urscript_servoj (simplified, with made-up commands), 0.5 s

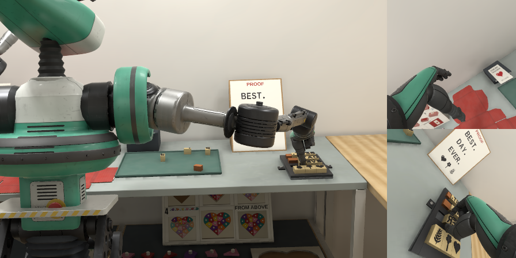R joints 116 117 -111 90 100 -36 -40, 381 -685 36, 16 -22 -96, 99 2 16, 11, tips 15 30 124, 15 66 125, 6 45 63, -10 43 56, -22 41 51. L joints 115 15 -55 73 58 -108 46, 587 51 401, 0 0 -100, -100 0 0, 96, tips 15 12 123, 21 -106 124, 4 -106 125, -13 -107 122, -28 -104 102. Torso joints 185. Base. Camera -1196 -366 551, 97 1 -25, 1 -100 -4
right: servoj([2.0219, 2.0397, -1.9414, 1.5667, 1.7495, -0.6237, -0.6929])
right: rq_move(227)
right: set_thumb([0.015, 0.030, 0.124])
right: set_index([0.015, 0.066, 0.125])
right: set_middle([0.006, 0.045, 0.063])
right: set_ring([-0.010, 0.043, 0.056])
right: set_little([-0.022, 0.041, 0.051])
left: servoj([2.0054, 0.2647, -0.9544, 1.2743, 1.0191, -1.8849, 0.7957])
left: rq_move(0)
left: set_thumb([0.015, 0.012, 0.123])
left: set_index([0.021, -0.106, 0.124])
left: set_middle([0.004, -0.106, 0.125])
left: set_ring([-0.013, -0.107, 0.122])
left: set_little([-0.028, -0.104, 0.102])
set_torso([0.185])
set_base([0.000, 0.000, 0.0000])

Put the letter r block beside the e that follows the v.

right: servoj([1.9530, 1.9227, -1.8853, 1.4841, 1.6904, -0.7502, -0.6034])
right: rq_move(255)
right: set_thumb([0.015, 0.039, 0.121])
right: set_index([0.017, 0.053, 0.121])
right: set_ring([-0.010, 0.043, 0.055])
right: set_little([-0.021, 0.041, 0.052])
set_base([0.000, 0.000, -0.0009])
